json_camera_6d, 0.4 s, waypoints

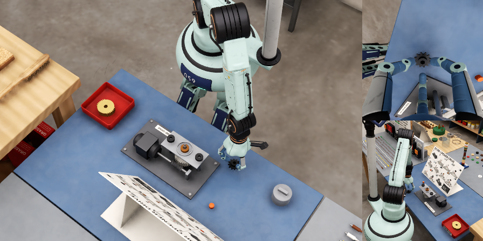R 193 139 1904, 1 55 83, -62 66 -43, 37, tips 0 -27 147, 23 13 146, -23 13 146. Base. Camera 1711, 0 -55 -84
{"arm": {"position": [0.193, 0.139, 1.904], "rotation": [0.785, 0.513, -0.348, -0.620, 0.658, -0.427], "gripper": 0.037, "thumb": [0.000, -0.027, 0.147], "index": [0.023, 0.013, 0.146], "middle": [-0.023, 0.013, 0.146]}, "base": [0.000, 0.000, 0.000]}

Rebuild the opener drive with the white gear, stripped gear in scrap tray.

{"arm": {"position": [0.193, 0.149, 1.919], "rotation": [0.785, 0.513, -0.348, -0.620, 0.658, -0.428], "gripper": 0.029, "thumb": [0.000, -0.022, 0.147], "index": [0.019, 0.011, 0.146], "middle": [-0.019, 0.011, 0.146]}, "base": [0.000, 0.000, 0.000]}
